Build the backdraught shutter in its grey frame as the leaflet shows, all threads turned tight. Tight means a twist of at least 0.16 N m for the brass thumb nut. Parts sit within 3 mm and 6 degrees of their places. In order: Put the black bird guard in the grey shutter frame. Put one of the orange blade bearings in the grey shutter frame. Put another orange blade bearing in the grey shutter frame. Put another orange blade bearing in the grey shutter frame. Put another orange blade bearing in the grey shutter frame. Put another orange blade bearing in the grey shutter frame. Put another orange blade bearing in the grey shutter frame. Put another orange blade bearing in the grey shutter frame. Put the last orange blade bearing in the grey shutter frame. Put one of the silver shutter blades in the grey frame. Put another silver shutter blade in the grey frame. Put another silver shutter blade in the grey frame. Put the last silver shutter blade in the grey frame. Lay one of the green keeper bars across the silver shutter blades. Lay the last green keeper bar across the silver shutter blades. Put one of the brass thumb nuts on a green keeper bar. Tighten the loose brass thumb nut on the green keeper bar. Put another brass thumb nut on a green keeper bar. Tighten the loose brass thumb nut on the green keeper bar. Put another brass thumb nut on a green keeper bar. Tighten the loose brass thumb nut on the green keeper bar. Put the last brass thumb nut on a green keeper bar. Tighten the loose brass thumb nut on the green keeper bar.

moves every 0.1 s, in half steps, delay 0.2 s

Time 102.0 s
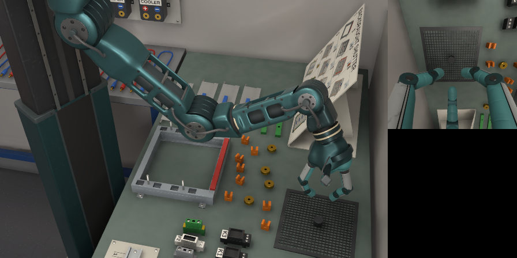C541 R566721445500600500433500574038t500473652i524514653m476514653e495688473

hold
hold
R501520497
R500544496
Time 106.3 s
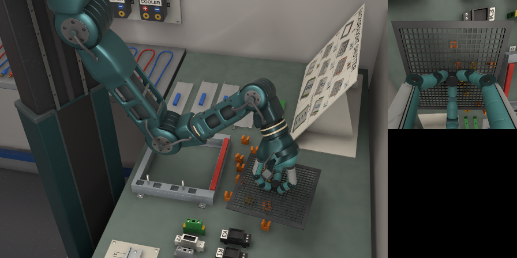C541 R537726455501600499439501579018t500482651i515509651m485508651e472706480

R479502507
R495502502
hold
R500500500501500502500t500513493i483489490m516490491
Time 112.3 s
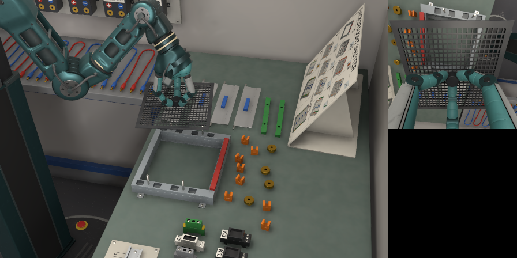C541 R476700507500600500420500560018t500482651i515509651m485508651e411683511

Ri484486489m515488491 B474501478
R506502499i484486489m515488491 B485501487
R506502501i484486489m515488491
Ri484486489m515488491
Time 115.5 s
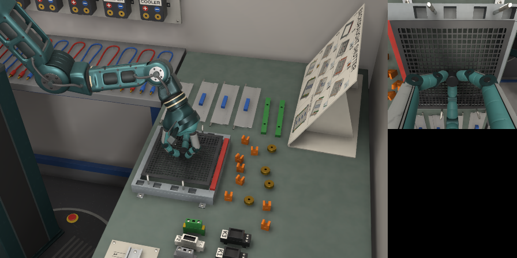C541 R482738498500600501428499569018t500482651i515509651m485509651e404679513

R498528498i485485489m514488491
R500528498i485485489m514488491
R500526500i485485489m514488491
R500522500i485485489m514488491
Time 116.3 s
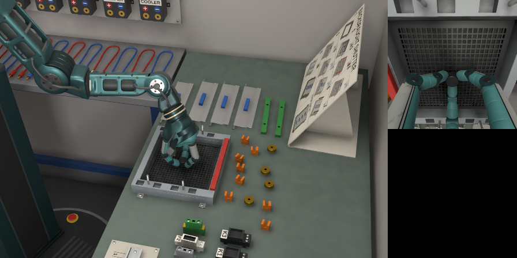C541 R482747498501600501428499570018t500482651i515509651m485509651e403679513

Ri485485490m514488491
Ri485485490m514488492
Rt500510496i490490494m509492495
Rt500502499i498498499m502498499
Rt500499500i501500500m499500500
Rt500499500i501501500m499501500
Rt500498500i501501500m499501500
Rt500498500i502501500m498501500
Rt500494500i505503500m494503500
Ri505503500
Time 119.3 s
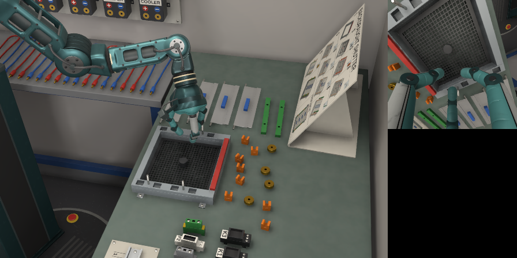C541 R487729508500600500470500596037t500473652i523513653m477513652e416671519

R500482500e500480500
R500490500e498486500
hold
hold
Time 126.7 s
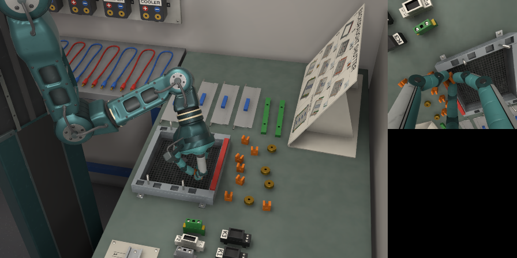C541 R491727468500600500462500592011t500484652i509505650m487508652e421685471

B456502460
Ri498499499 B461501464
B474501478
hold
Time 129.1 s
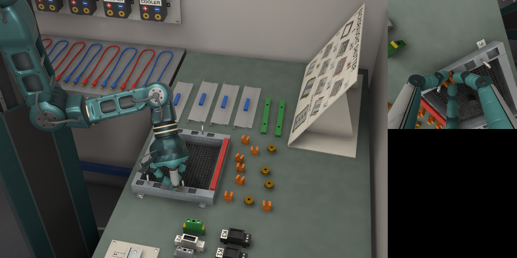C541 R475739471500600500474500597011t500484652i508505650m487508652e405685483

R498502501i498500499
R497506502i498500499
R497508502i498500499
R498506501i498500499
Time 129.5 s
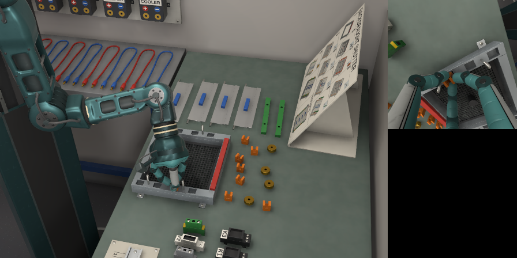C541 R475740471500600500474500597011t500484652i508505650m487508652e404685483

Ri498500499
Rt500506498i497500499m507496497
Ri496499498m508495496
Rt500507497i496499498
Rt500505498i497500498m506496497
Rt500502499i499500499m502499499
Rt500499500i501500500m499500500
Rt500498500i501501500m499501500
Rt500498500i502501501m498501500
R500504500t500497500i503502501m498501500
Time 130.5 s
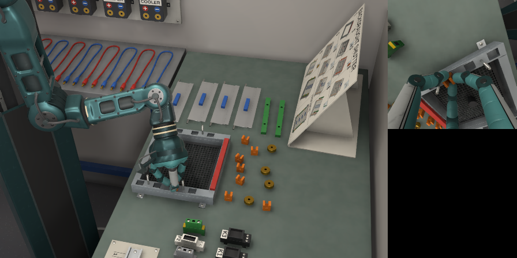C541 R475740471500600500474500597012t500483652i508505649m486508652e404685483

Rm498501500
Rt500498500i502501500m498501500
R500496500i503502500
R500488500i504502501
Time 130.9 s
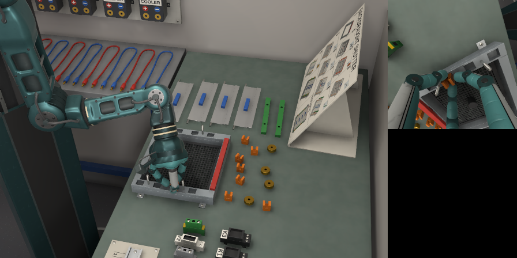C541 R474741471500600500474500597017t500480652i511506650m484509652e404685483

R500480500500498500500i505503502
R504478500
R508480498500498500500
hold
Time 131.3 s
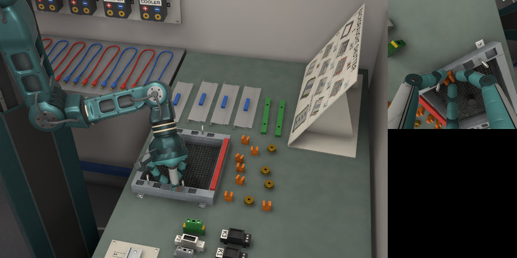C541 R475738471500600500473500596022t500480652i515509651m483510652e404685483

hold
hold
Rt500505500i497498500m504498500
hold
Rt500505500
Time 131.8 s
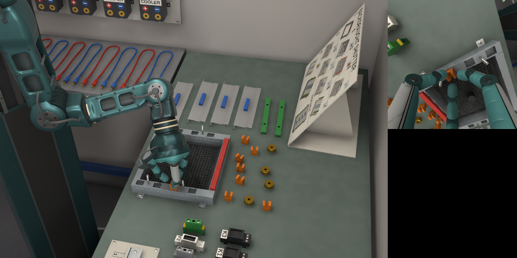C541 R476736471500600500472500596023t500480652i516509652m483510652e405685484

Rt500505500i496498500m504498500
Rt500505500m504498500
Rt500505500i497498500m504498500
Rt500505500i496498500m504498500
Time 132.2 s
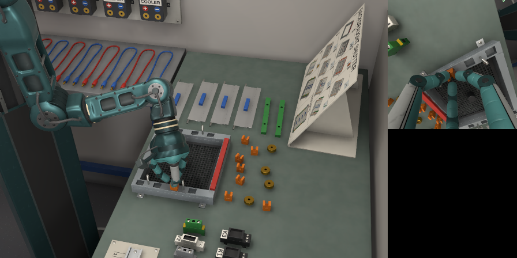C541 R476736471500600500472500596012t500486653i513507652m487507652e405685484

Rt500505500i496498500m504498500
Rt500505500i496498500m504498500
Rt500504500i496498500m505497500
R500504500i496497500
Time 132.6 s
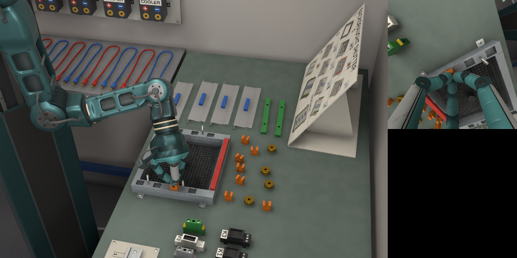C541 R476736471500600500472500596002t500492653i509505652m491505653e405685484

R500512500t500504498i497498498m504498498
R500518500t500507497i494497497m507496496
R500520500500498500500t500509496i491495495m510494494
R500522500t500509496i491495495
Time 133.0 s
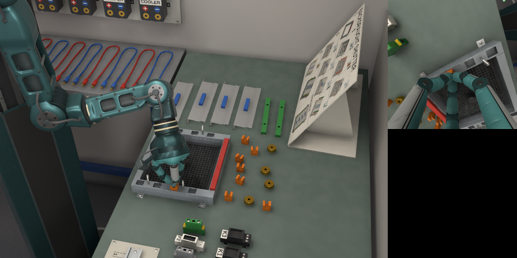C541 R476738471500600500472500596000t500493653i508504653m493504654e405685484

R500528500501500502500i490494495m511494494
R500532500
R500536500
R502534499
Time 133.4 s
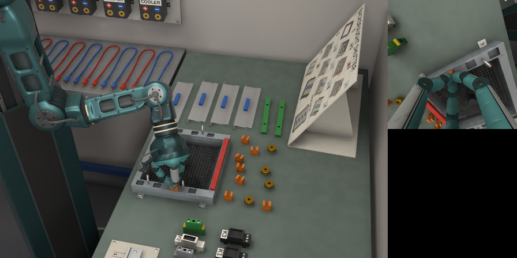C541 R476739471501600500472501596000t500494653i507504653m493504653e405685484

R506532499
R507532500
R504532507
R500532507
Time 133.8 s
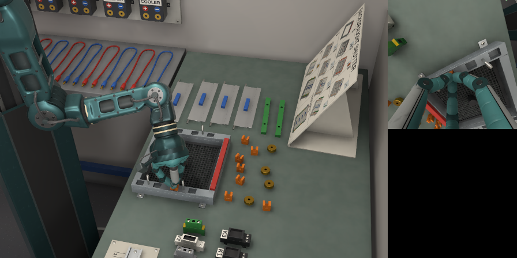C541 R475740471501600499472501596000t500494653i507504653m493504653e405685484

R492532502
R492532498
R498532492
R500524493
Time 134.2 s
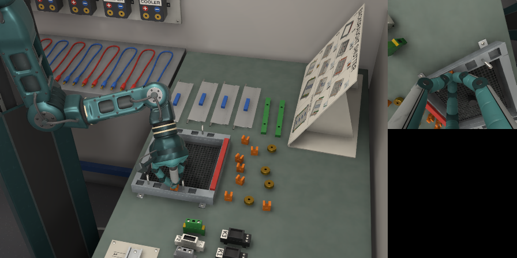C541 R475740471502600499472501596000t500494653i507504653m493504653e404685483

R502508496
R503486498
R503462498
R501448502t500509495i491495494
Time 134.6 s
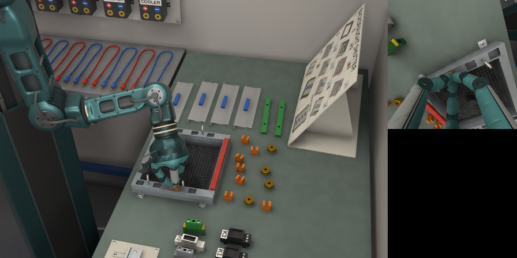C541 R475739471501600500472500596000t500494653i507504653m493504653e405685483

R498454504
R497470502
hold
hold
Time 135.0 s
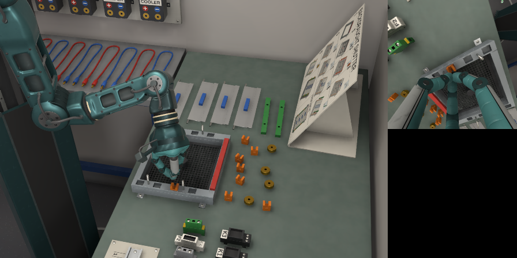C541 R476730471500600500472500596000t500494653i507504653m493504653e406685484

hold
Rt500505498i495497498m506497497
R496494493500504500500t500504498i496498498m505497497
R489484481500508500500t500499498i500500498m500500498
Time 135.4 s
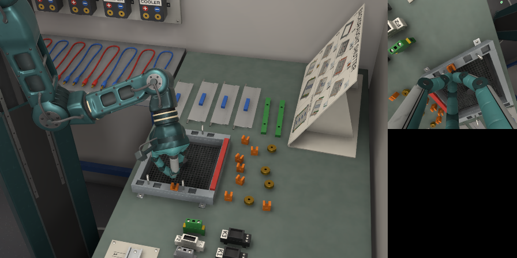C541 R476729471500600500472500596000t500494653i507504653m493504653e406685484

R483482462500516500500t500494499i504502499m496503499
R472490440500526500500t500492499i506503500m494503499
R467496427500534500500m495503500
R465500423500536500500
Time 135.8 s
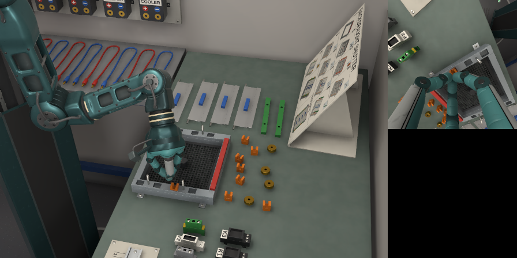C541 R473726465500600500481500598003t500490652i509505652m491505652e406685483

R464500426500534500500t500499500i501500500m499500500
R466500429498532501500t500501500
R472500440498528501500t500501500
R481502455498522501500
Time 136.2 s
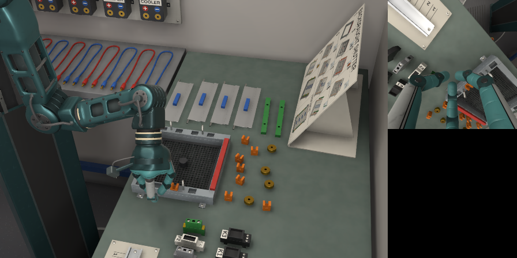C541 R465726448501600501507499600013t500485652i513507653m487507652e405685482

R490500474498512501500
R496500489
hold
R500500500500500500500
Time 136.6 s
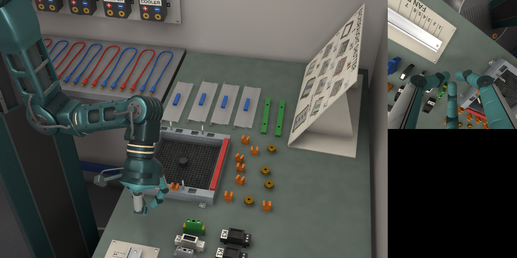C541 R462726440500600501520499598012t500486652i513507653m487507652e406685480

hold
hold
B502500503
B509500512
B519500524
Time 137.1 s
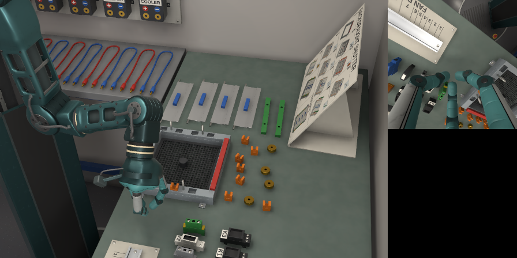C541 R462726440500600501520499598012t500486652i513507653m487507652e406685480

R504502500 B529501533
B538501541
B545501550
B550502558
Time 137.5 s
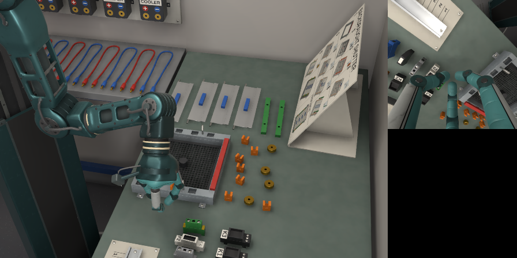C541 R473726442501600500510500600012t500486652i513507653m487507652e412685476

B553502565
B555502569
B555502570
B553502570
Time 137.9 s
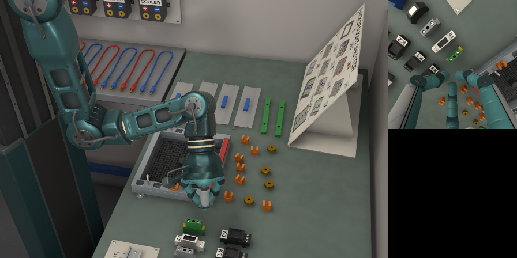C541 R499726443500600501490499600012t500486652i513507653m487507652e431685466

B549502566
B543502559
B536501549
B528501537
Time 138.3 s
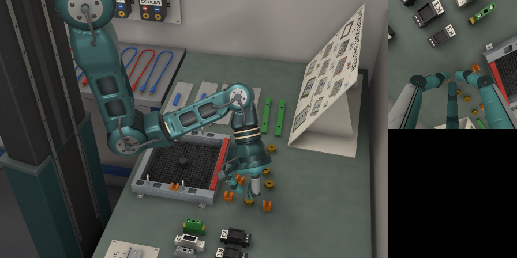C541 R525726452500600501470499595012t500486652i513507653m487507652e453685460

B519500526
B509500513
R496498498
hold
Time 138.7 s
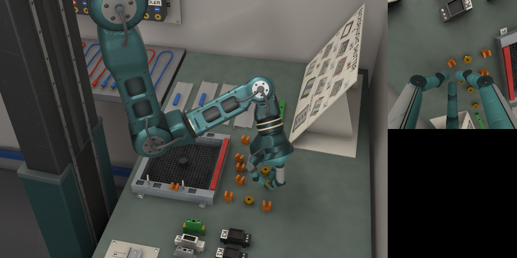C541 R536726458499600500460499592012t500486652i513507653m487507652e466685458

hold
hold
hold
hold
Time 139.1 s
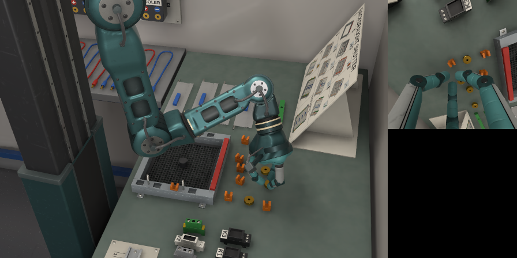C541 R535726458500600500460500592012t500486652i513507653m487507652e467685458

hold
hold
R494516501
R492536501
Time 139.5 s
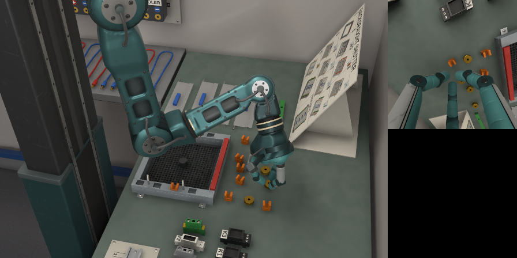C541 R536726458500600501460499592012t500486652i513507653m487507652e467685458

R492552499500502500500
R494562499
R494560499
R498550500
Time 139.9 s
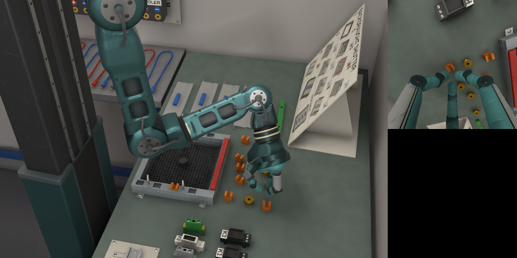C541 R534735458500600500461500592012t500486652i513507653m487507652e464685458

R500536500
R500526500
R499514492
R496504484
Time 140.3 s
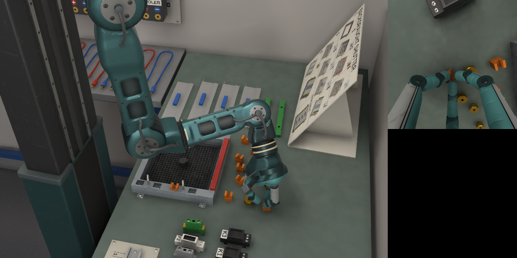C541 R534745458500600501461499592012t500486652i513507653m487507652e463685458

R494502481
R494500483
R497488488m500500501
R499476494
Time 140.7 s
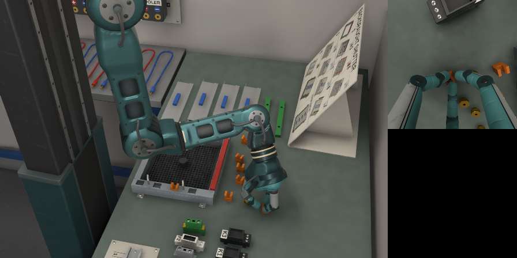C541 R533746455500600501461499592012t500486652i513507653m487507652e462685457

R500470500
R500474500
R500484500
R500494500m500500499
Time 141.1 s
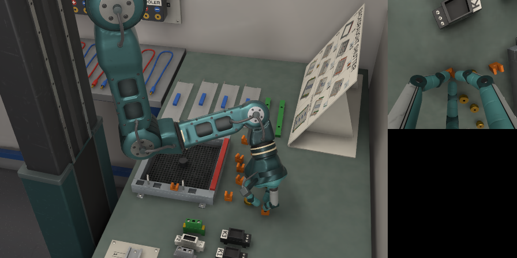C541 R533741454500600501461499592012t500486652i513507653m487507653e461686457

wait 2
Rt500494500i505503500m495503500
Rt500490500i508505500m492505500
hold
Rt500495500
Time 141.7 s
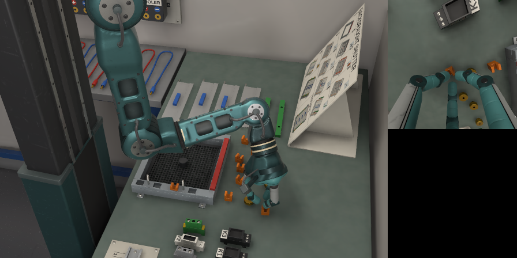C541 R533739454500600500461500592014t500485652i513508652m487508652e461686457

hold
hold
hold
hold
R500510500
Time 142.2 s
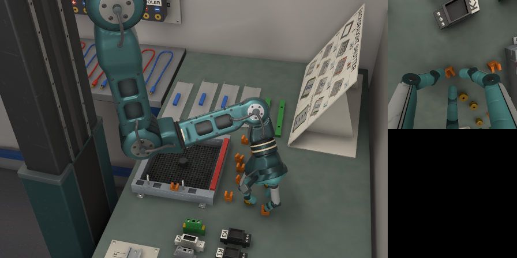C541 R533740454500600500461500592031t500476652i521512653m480512652e461686457

R500528502498504500500
R502536502
R502534502
R500524502
